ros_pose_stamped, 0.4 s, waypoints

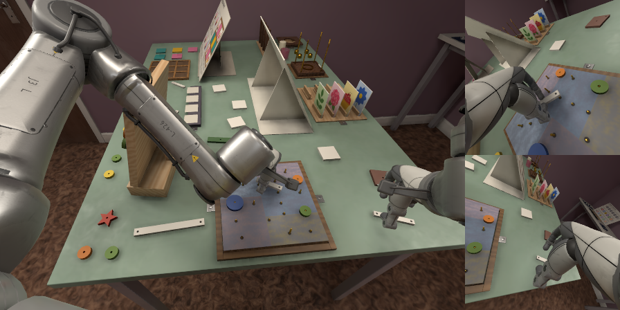R 440 -240 103, 0 0 -100, 98 -21 0, 24, tips 15 23 122, 17 79 123, 7 47 80, -11 44 71. L 495 7 42, 0 -1 -100, -97 23 0, 1, tips 18 -39 122, 19 -64 123, 7 -48 70, -11 -45 62. Base. Head 12 46. Camera 134 16 514, 68 15 -72, 21 -98 0
right_pose: {position: {x: 0.4398, y: -0.2404, z: 0.1033}, orientation: {x: -0.778, y: -0.628, z: -0.001, w: 0.000}}
right_gripper: {position: 0.0236}
right_thumb: {thumb_x: 0.0152, thumb_y: 0.0232, thumb_z: 0.1218}
right_index: {index_x: 0.0169, index_y: 0.0789, index_z: 0.1231}
right_middle: {middle_x: 0.0068, middle_y: 0.0470, middle_z: 0.0803}
right_ring: {ring_x: -0.0108, ring_y: 0.0438, ring_z: 0.0711}
left_pose: {position: {x: 0.4952, y: 0.0068, z: 0.0418}, orientation: {x: 0.620, y: -0.784, z: 0.002, w: 0.003}}
left_gripper: {position: 0.0008}
left_thumb: {thumb_x: 0.0177, thumb_y: -0.0389, thumb_z: 0.1222}
left_index: {index_x: 0.0187, index_y: -0.0640, index_z: 0.1231}
left_middle: {middle_x: 0.0071, middle_y: -0.0477, middle_z: 0.0698}
left_ring: {ring_x: -0.0109, ring_y: -0.0455, ring_z: 0.0620}
base: {forward: 0.0000, left: 0.0000, turn_left: 0.000}
head: {pan: 0.217, tilt: 0.801}

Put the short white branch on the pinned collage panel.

right_pose: {position: {x: 0.4399, y: -0.2406, z: 0.1039}, orientation: {x: -0.780, y: -0.626, z: -0.001, w: -0.001}}
right_thumb: {thumb_x: 0.0154, thumb_y: 0.0234, thumb_z: 0.1220}
right_index: {index_x: 0.0167, index_y: 0.0782, index_z: 0.1234}
right_middle: {middle_x: 0.0069, middle_y: 0.0473, middle_z: 0.0798}
right_ring: {ring_x: -0.0108, ring_y: 0.0438, ring_z: 0.0712}
left_pose: {position: {x: 0.4975, y: 0.0070, z: 0.0335}, orientation: {x: 0.625, y: -0.780, z: -0.001, w: 0.002}}
left_gripper: {position: 0.0000}
left_thumb: {thumb_x: 0.0177, thumb_y: -0.0427, thumb_z: 0.1206}
left_index: {index_x: 0.0197, index_y: -0.0597, index_z: 0.1218}
left_middle: {middle_x: 0.0071, middle_y: -0.0478, middle_z: 0.0698}
left_ring: {ring_x: -0.0109, ring_y: -0.0446, ring_z: 0.0627}
